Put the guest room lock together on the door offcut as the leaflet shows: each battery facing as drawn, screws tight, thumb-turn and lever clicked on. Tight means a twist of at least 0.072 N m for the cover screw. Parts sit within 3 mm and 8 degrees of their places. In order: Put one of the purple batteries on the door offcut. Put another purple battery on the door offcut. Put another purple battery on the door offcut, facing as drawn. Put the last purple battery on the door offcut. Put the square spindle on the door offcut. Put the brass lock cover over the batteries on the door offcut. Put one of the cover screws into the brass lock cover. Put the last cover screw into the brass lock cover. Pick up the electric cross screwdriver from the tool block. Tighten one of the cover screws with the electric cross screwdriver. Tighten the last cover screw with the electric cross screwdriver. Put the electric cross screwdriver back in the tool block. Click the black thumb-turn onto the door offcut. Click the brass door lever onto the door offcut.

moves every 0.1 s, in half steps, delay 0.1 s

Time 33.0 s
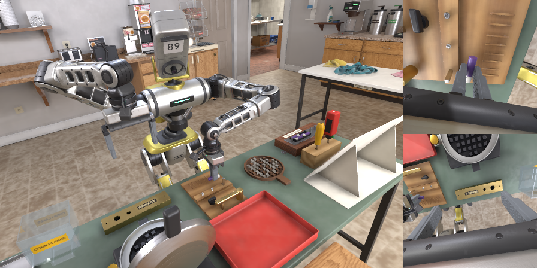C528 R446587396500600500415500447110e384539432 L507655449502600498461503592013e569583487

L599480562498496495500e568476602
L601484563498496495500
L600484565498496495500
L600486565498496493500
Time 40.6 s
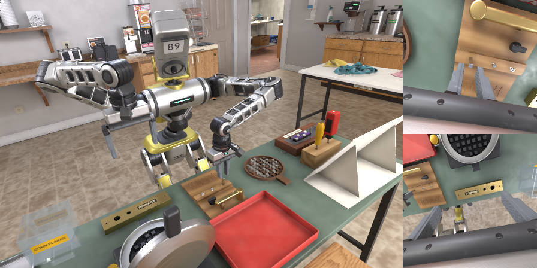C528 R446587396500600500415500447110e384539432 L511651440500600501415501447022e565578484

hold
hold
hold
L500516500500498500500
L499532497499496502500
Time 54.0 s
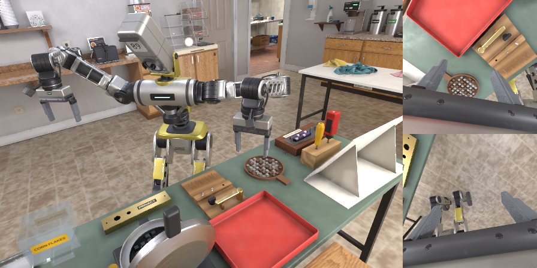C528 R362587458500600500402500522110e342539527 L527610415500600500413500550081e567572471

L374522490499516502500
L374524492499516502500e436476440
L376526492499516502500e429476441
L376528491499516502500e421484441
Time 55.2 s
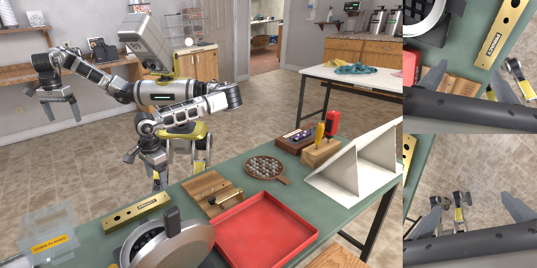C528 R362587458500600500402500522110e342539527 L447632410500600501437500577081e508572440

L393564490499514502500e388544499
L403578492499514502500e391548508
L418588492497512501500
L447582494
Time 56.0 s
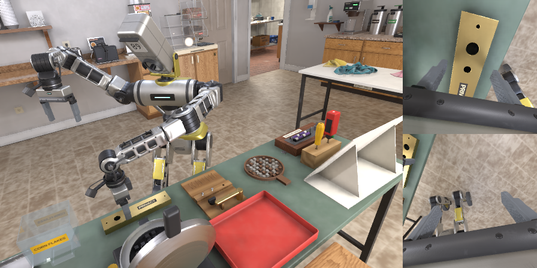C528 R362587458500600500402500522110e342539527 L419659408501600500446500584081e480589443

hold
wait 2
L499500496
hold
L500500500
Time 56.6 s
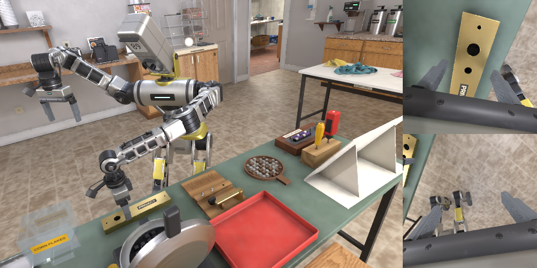C528 R362587458500600500402500522110e342539527 L419659407500600500446500584081e480589443

hold
hold
L501510498499500502500
L501520498
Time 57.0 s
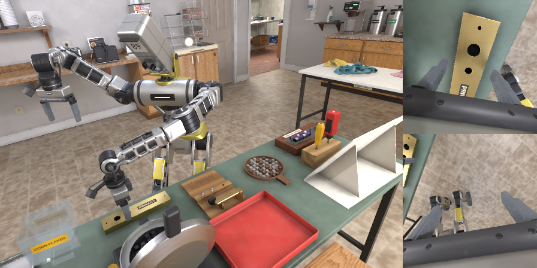C528 R362587458500600500402500522110e342539527 L419659407500600500446500584081e480589443

L502524501
L500522500
L500522500
L500520500
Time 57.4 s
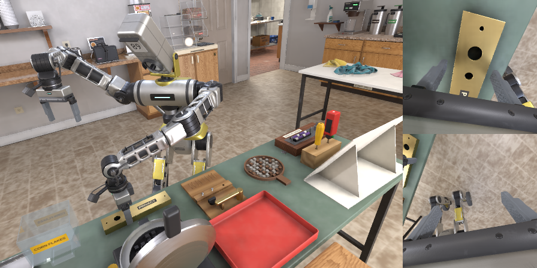C528 R362587458500600500402500522110e342539527 L419664407500600500446500584081e480592443

L500512500
hold
hold
L500500500500500500460
L500500500500500500460
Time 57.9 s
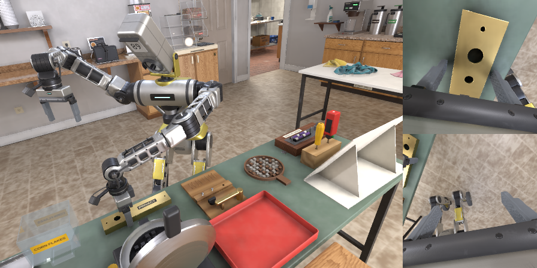C528 R362587458500600500402500522110e342539527 L419666407500600500446500584079e480593443

L500500500500500500460
L500500500500500500490
L500500500500500500490
L500500500500500500490
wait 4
L500474500
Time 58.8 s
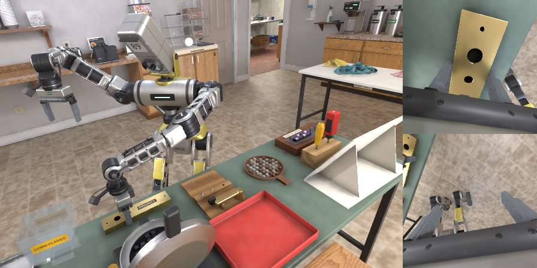C528 R362587458500600500402500522110e342539527 L419666407500600500446500584058e480593443

L500444500
Re498500499 L500416500e508448494
L502400501e508442496
L500392500e504440501
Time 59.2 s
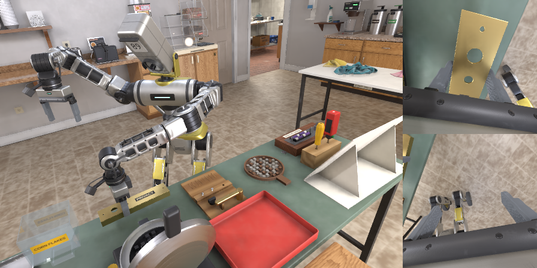C528 R362587458500600500402500521110e342539527 L419650407499600500446500584058e482584442

L500398500
L499414502
L500434500
L500466500
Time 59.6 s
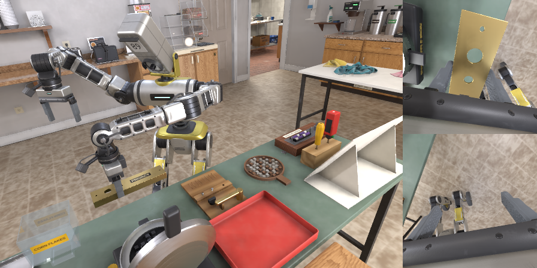C528 R362587458500600500402500522110e342539527 L419631407499600500446500584058e482575443

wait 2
L502498501
L502498501
B498500505
B493500518
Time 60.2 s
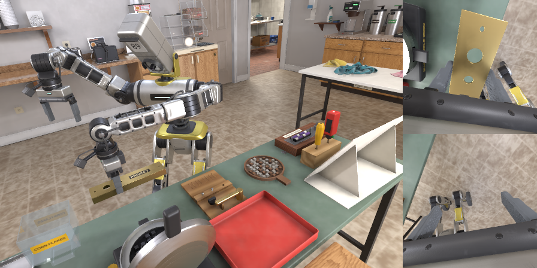C528 R362587458500600500402500521110e342539527 L419630407499600500446500584058e483574444

B485500535
R504498501 L504498501 B479499550
R504498501 B475499559
R501500498 L502498501 B473498562
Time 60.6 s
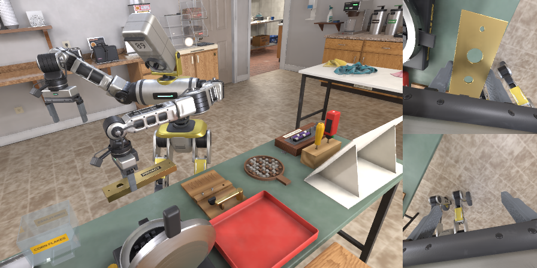C528 R374587455500600500400500510110e346539519 L436630411499600500437500577058e497574456

L502498501501500498500 B475498559
B479499549
L498498499 B486500534
B494500516
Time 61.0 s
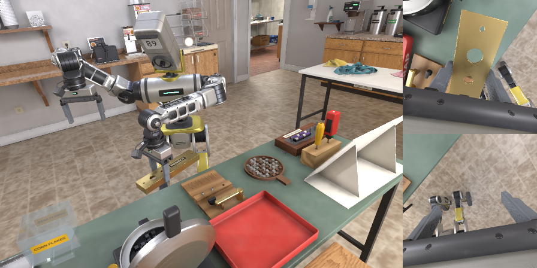C528 R390587453500600500400500493110e351539512 L459630420500600500425500566058e510574473

R497500501 B502500509
L496500499 B508500517
B513500533
L504500499 B518501548
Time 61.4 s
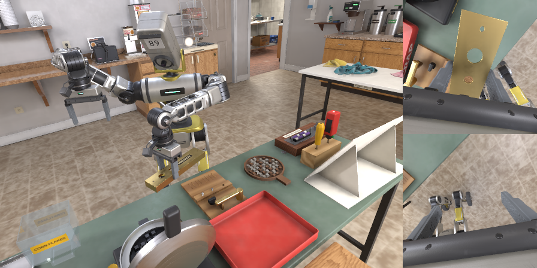C528 R395587448500600500401500488110e354539504 L465630419500600499421500562058e514574474

R503500499 B523501559
B525501566
B526502570
R500500500 L501498503 B526502570
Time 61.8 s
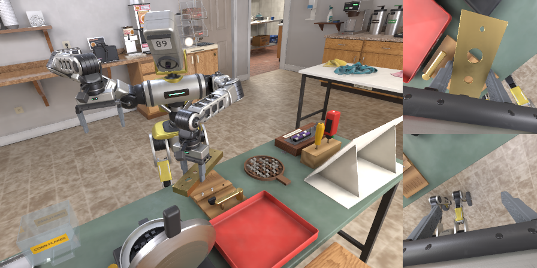C528 R417587428500600500405500470110e368539474 L492630413500600500411500546058e531574476

B525502566
B523501559
R499500502 L497496501 B519501550
B514501537
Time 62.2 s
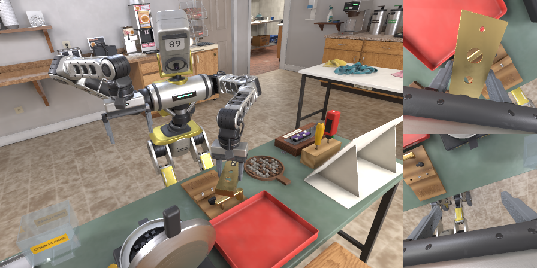C528 R445587413500600500412500452110e386539449 L521630412500600500404500528058e546574481

B508500522
L497498501
R494500500 L496498501
hold
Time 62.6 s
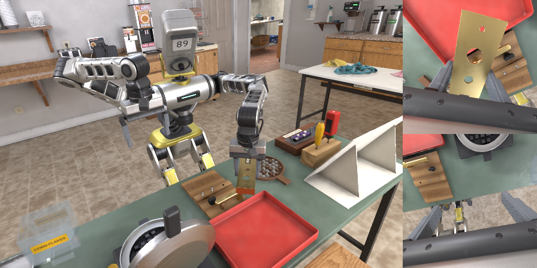C528 R453587409500600500415500447110e390539444 L529630413500600500403500523058e549574482

L500498500
hold
hold
R496500501500520500500 L512498525500488500500
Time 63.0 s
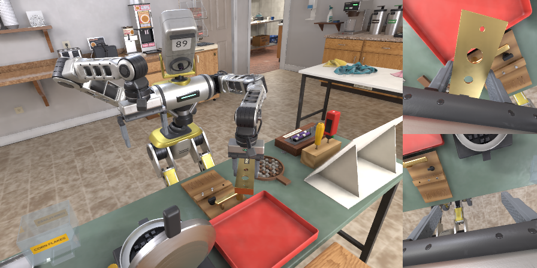C528 R453587409500600500415500447110e390539444 L529630413500600500403500523058e549574482

R492498499500544500500 L528498552500476500500
R489496500500566500500 L547498578502464501500
R485498501500584500500 L555498598502454501500e593474579
R481498500500592500500 L562498607502448501500
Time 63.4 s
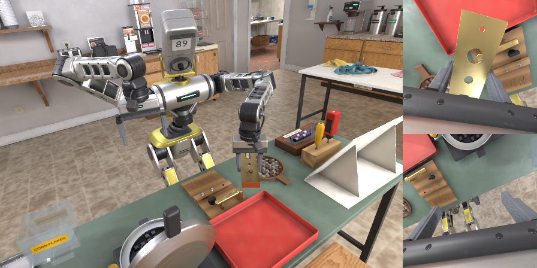C528 R451587409500600500401500483110e389537448 L536630425500600499400500502058e566570495

R481498500500594500500 L566498608502448501500
R483498500500594500500e490498511 L569500605504448501500
R483498500500592500500e490498511 L568500602504446501500
R482498498500592500500e490498511 L570500603502446501500
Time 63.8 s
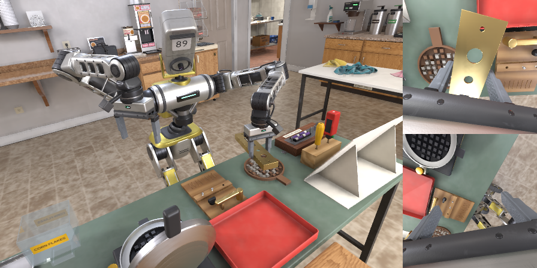C528 R447586409500600500414500552110e387535451 L551630448500600499407500463058e582568516

R481498500500594500500e492498510 L572500602502448501500
R481498500500594500500e488504509 L576500599502448501500
R483500500499594502500e491502507 L578500597502446501500
R483498500499594502500e494496511 L581502596502446501500
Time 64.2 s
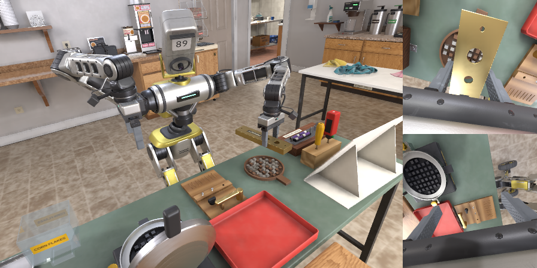C528 R442586409500600500469500595110e385535453 L567631470501600499429500429058e590570541

R483498500500594500500e490500509 L582502592502448501500
R482498498500592500500e493496514 L583502590502448501500
R482500498500592500500e492500510 L583502589502446501500
R483498500500594500500e492498512 L588504588502446501500
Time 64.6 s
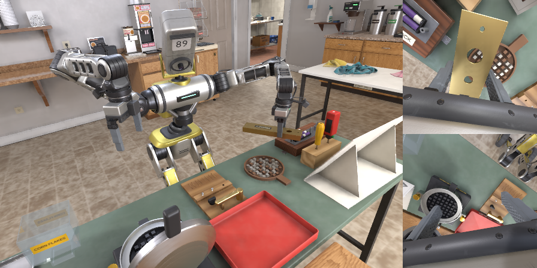C528 R439586409500600500539500592110e383535456 L585631490500600500462500407058e590577564

R481500500500594500500e488502509 L589504584500448500500
R482500498499594502500e494498511 L590506582500448500500
R481500500500594500500e491502507 L593508579502448501500
R483498500500594500500e493498513 L596510578502448501500
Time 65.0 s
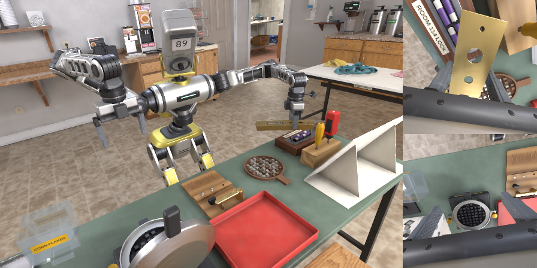C528 R435586409500600500590500544110e381535458 L604633508500600500502500400058e586584579

R481500500500592500500e493502508 L594510575500448500500
R482500498500592500500e493502508 L597514574500448500500
R482500498500594500500e492504506 L594518569500450500500
R483502500500594500500e495500509 L574524554501462498500
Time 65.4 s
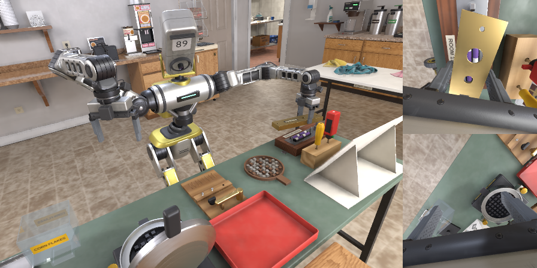C528 R431585408500600500597500474110e379536460 L625636524500600500540500409058e584587584

R483502500500594500500e493502508 L549524534501476498500
R481502500500594500500e495498509 L526514517500488500500
R482504498502590501500e494500506 L509502505500496500500
R485506499502572501500e497498508 L500498500
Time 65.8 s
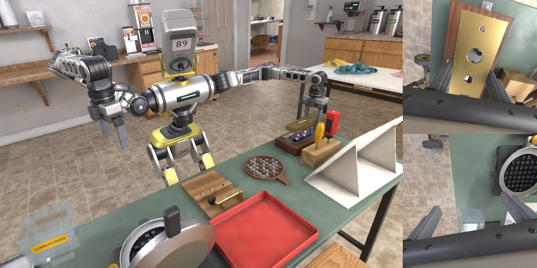C528 R427586408500600500556500417110e378536462 L634640531500600500555500416058e584586583

R489508500500552500500e496504505
R496504501499528502500e496506501
hold
R500500500500500500500
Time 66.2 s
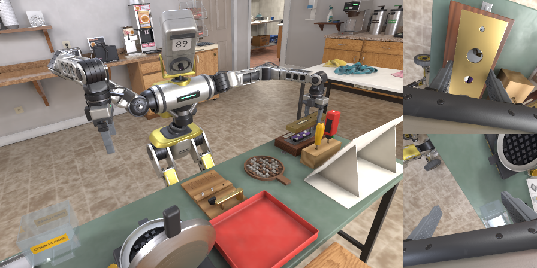C528 R425587408500600500526500403110e377536462 L634640531500600500555500416058e584587583

L500498500499500502500
R498500499
hold
hold
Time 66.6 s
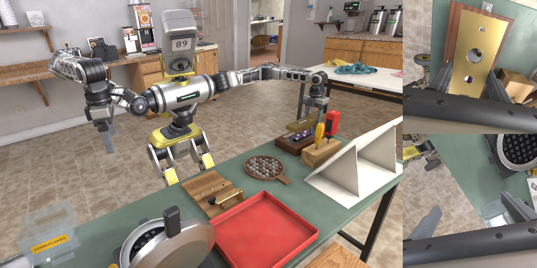C528 R425587408500600500526500404110e377536462 L634640531500600500555500416058e584587583

hold
L498498499
L496498499
hold
hold
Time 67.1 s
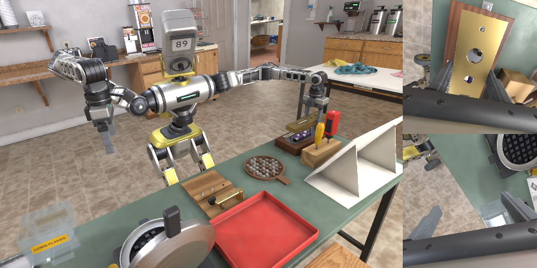C528 R425587408500600500527500404110e377536462 L634640531500600500555500416058e584587583

hold
L506496489497502501500
L508496482497504501500
L507496486
hold
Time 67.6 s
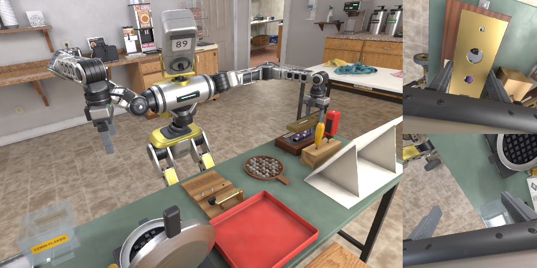C528 R425587408500600500527500404110e377536462 L635640529499600500553500415058e585586581

L500498500
hold
R500500500
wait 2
L502512501500500500500
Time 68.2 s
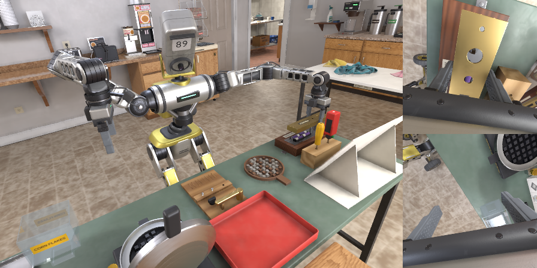C528 R425587408500600500527500404110e377536462 L635640529500600499553500415058e585586581

L503528503
L501538503
L500540500
L498538499
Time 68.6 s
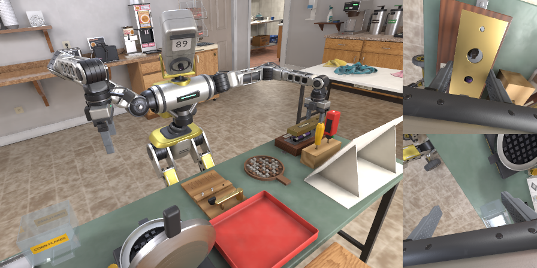C528 R425587408500600500527500404110e377536462 L636647529500600500553500415058e586586580

L500530500
L499518502
hold
hold
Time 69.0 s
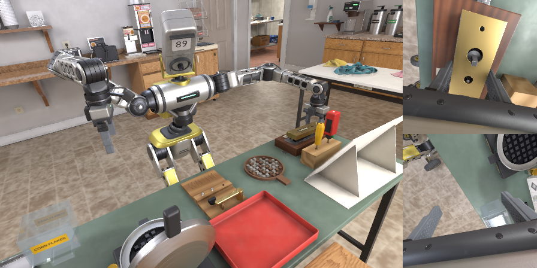C528 R425587408500600500527500404110e377536462 L636652529500600499553499415058e586586580

L499500502503500499500
L498494499503500497500
L494494498505500493500
L493496495505500491500
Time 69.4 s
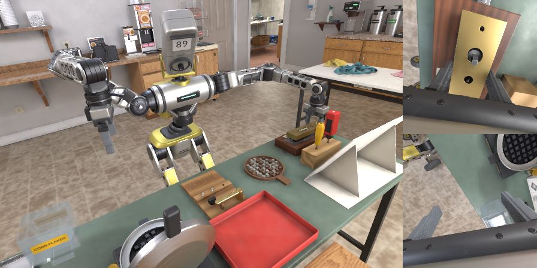C528 R425587408500600500527500404110e377536462 L635651529502600501553500415058e586587581

L495498496504500495500
hold
hold
hold
L498506499
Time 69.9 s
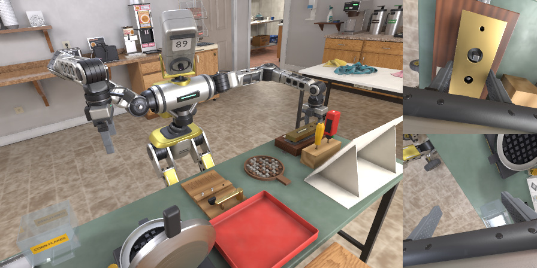C528 R425587408500600500527500404110e377536462 L635651528505600503553500415058e585587581

L498514499
L500514500
L500510500
hold
